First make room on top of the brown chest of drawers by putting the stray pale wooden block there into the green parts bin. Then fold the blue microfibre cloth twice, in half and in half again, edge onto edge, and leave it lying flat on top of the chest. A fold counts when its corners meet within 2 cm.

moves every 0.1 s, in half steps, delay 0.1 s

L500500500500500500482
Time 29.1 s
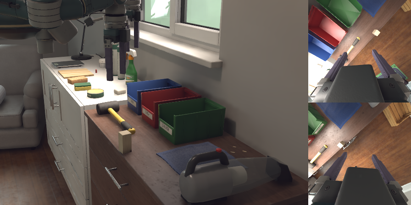C519 R471572515500600500468500405080e434520475 L478564591500600500468500405080e447512637

R498498492 L499500494500496500500
R494496480 L499500487499492497500
R484490457 L495498473502484494500
R476484433e473484438 L494498461501474491500
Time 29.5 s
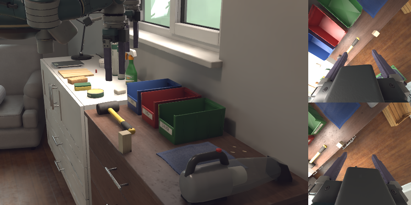C519 R470571512500600500468500405080e433520473 L478564589501600500471500404074e447512636

R472478414e459476422 L493498448501468491500
R469478407 L492498445500464488500
R467478406 L492498445500464488500
R465478405 L492498445500464488500
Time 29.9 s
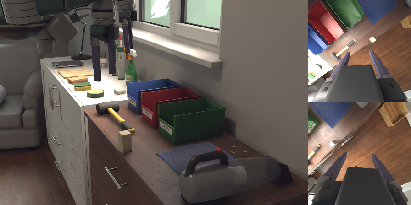C519 R464567495500600500468500405080e425516459 L476564579509600502494503400062e453513631

R469478407 L492498445502464489500
R469480410 L491498447500464488500
R474482425 L489498446500462488500e537494438
R481488448 L489498446499462490500e533482436
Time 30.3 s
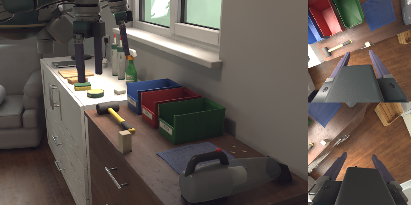C519 R458562475500600500468500405080e413514447 L474563568516599506520503402062e461514620

R491494473 L493496448499464490500e530478434
L491496450499466490500e523478434
L492498457501472491500e517478442
R500502500 L495500471502480494500e511484457
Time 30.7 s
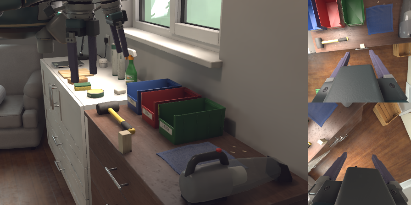C519 R456561470500600500468500405080e409513444 L472563557521597511544501410062e468510606

L498500485499488497500e504488479
hold
hold
hold
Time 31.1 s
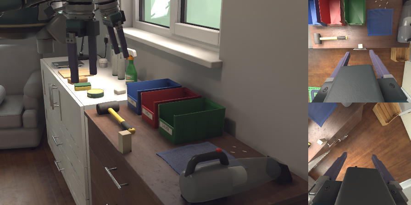C519 R456561470500600500468500405080e409513444 L472563554522597513551500414062e469507601

R500502500 L500502500
R500510500e500510500 L500510500e499508497
R500520500e500520500 L500518500e500520500
R500528500e500530500 L498528499e500530500
R500534500e500538500 L500536500e499536497
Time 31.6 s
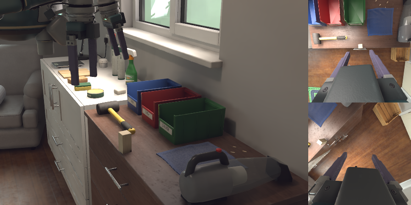C519 R456563470500600500468500405080e409515444 L472565554522597513551500414062e469509601

R500546500e500546500 L500546500e500544500
R500554500e498550499 L500552500e501552498
R500550500e498544499 L500552500e501548498
R500542500e498538499 L500542500e500540500
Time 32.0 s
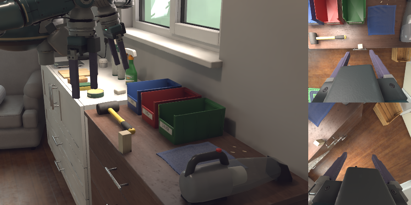C519 R456573470500600500468500405080e409524444 L472574554522597513551500414062e469518601

R500540500e500538500 L500540500e500538500
R500538500e500538500 L500536500e500536500
R500536500e500536500 L500538500e500536500
R500534500e500536500 L500534500e500536500
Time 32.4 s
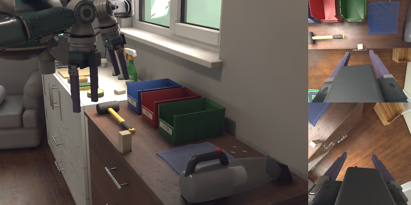C519 R456581470500600500468500405080e409532444 L472582554522597513551500414062e469526601

R500534500e500536500 L500536500e500536500
R500534500e500534500 L500534500e500534500
R500532500e500532500 L500532500e500532500
R500532500e500532500 L500530500e500532500
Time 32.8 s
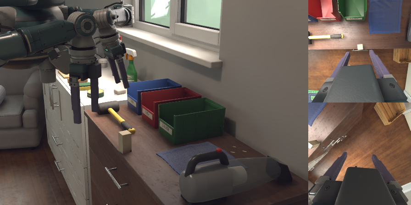C519 R456589470500600500468500405080e409540444 L472590554522597513550500414062e469534601

R500536500e500534500 L500536500e500534500
R500534500e500534500 L500534500e500534500
R500532500e500534500 L500532500e500534500
R500530500e500532500 L500530500e500532500
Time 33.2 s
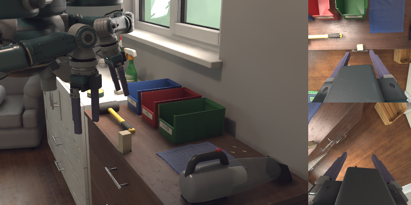C519 R456596470500600500468500405080e409547444 L472597554522597513551500414062e469541601

R500530500e500532500 L500532500e500532500
R500534500e500532500 L500534500e500532500
R500534500e500532500 L500534500e500532500
R500532500e500532500 L500532500e500532500
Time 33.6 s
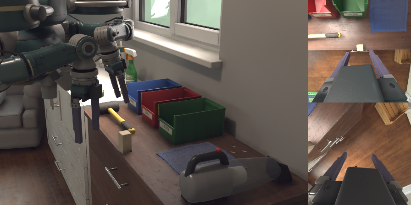C519 R456603470500600500468500405080e409555444 L472604554522597513550500414062e469549601

R500532500e500534500 L500532500e500534500
R500534500e500534500 L499534502e498534499
R500540500e500540500 L499540502e498538499
R500544500e500544500 L500544500e499544497
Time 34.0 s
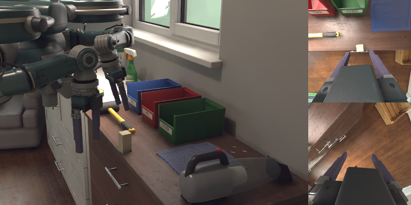C519 R456610470500600500468500405080e409562444 L472612554522597513550500414062e469557601

R500546500e500546500 L500546500e500546500
R500544500e500544500 L500542500e500544500
R500542500e500544500 L500542500e500544500
R500538500e500542500 L500540500e499540497
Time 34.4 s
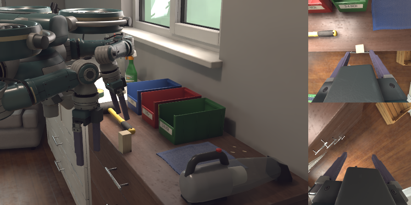C519 R456619470500600500468500405080e409572444 L472621554522597513551500414062e469566601

R500534500e500540500 L500534500e499538497
R500526500e500530500 L500524500e499532497
R500514500e500518500 L501514498
hold
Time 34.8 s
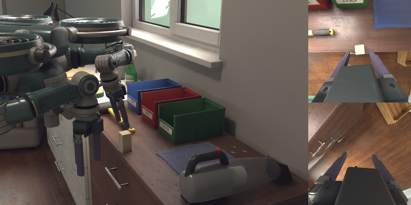C519 R456625470500600500468500405080e409577444 L472627554522597513551500414062e469572601

L500502500
hold
hold
L502512501500498500500
L503524502e500500504
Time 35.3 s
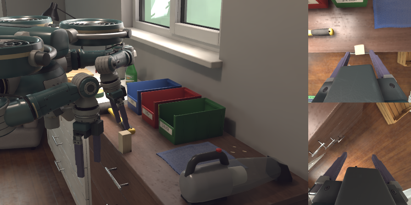C519 R456626470500600500468500405080e409578444 L472627554522597513550500414062e469572601

L507540504501494498500e500504500
L510552506501492498500e501514503
L509562508500492500500e501524503
L509560508500494500500e498530506
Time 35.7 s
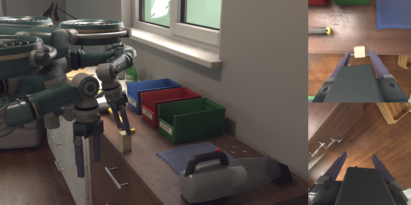C519 R456626470500600500468500405080e409578444 L473635555522596514554500416062e469574601

L506548506500494500500e499526502
L503532502
L503516502
L502506501
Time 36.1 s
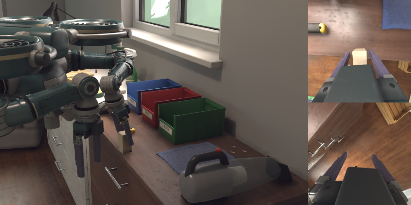C519 R456626470500600500468500405080e409578444 L474645556521597515557500418062e469579601

hold
L500500500500500500466
hold
L500500500
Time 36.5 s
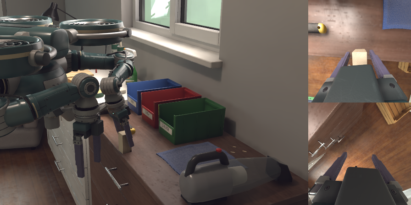C519 R456626470500600500468500405080e409578444 L475646556521597515557500418061e469579601

hold
hold
hold
hold
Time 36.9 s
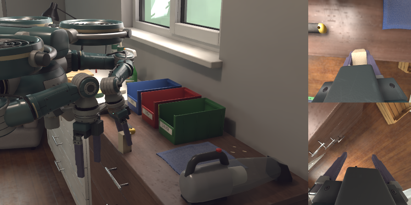C519 R456626470500600500468500405080e409578444 L475646556521596515557500418036e469579601

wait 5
L503486502
L508468505
L519442514
L528424523
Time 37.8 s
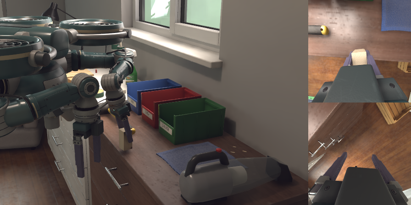C519 R456626470500600500468500405080e409578444 L476639557521597515557500418036e468576604

L545424538500504500500
L561440550500508500500
L573458560500512500500
L578474563501514498500
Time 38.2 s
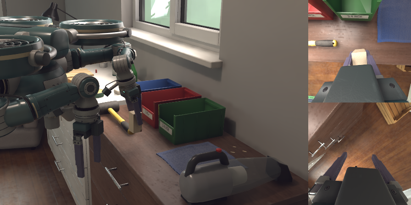C519 R456626470500600500468500405080e409578444 L486627565521597514554500416036e466571611

L580480564501514498500
L575484561501512498500
L557488548501510498500
L537492531501508498500
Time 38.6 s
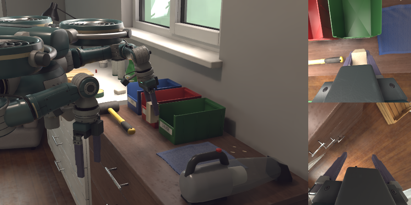C519 R456626470500600500468500405080e409578444 L502623578523597512546500411036e462571619

L519496514
hold
hold
hold
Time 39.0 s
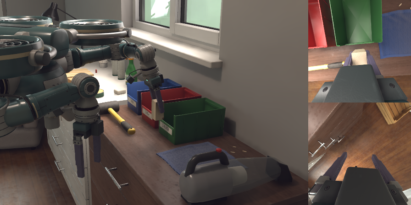C519 R456626470500600500468500405080e409578444 L505622581524597511544500410036e461571621

hold
L513500506
L529500514
L555500525
L575502535e509494482
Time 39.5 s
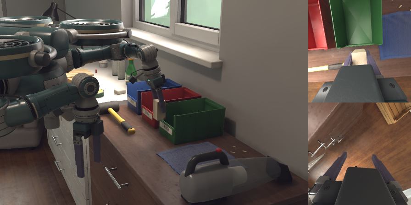C519 R456626470500600500468500405080e409578444 L508622582523597511544500410036e461571620

L583514541
L579528540
L554556527
L526578512
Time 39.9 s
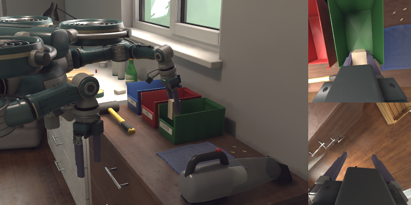C519 R456626470500600500468500405080e409578444 L523625590522597511544500410036e464571615

L508580503
L500564500
L500544500
L500532500500500500522
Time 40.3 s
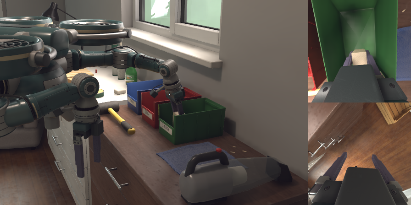C519 R456626470500600500468500405080e409578444 L527640591523597512544500410036e465578613

L500516500
L500506500
hold
hold
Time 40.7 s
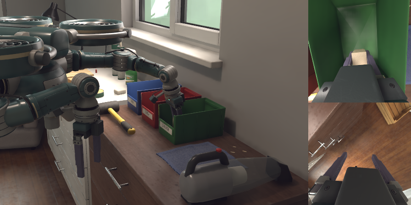C519 R456626470500600500468500405080e409578444 L527645591524597512544500410041e465580613

hold
hold
hold
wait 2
L497482498
